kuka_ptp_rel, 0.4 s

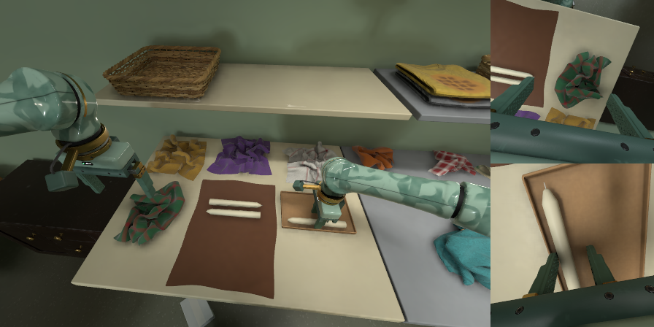R joints 73 38 -94 94 96 -88 -6, 460 -189 845, 0 0 -100, 100 1 0, 43. L joints 107 71 -97 129 130 -110 93, 361 297 1065, 1 0 -100, 1 100 0, 110. Torso joints 368. Base. Head 6 46. Camera 136 8 1406, 69 7 -72, 10 -100 0

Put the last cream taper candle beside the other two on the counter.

R: PTP_REL {A1 0.10, A2 -0.89, A3 0.32, A4 -1.90, A5 0.50, A6 -0.03, A7 -1.12}
